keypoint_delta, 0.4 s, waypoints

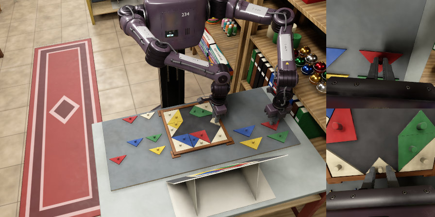R 207 1113 931, -1 100 0, -24 0 97, 24. L 485 1120 899, 0 100 0, 97 0 24, 10. Base. Camera 1153, -4 74 67, 100 5 0

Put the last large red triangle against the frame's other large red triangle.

R474473504506500502495500499 L476472496497499496504499507 B500500500
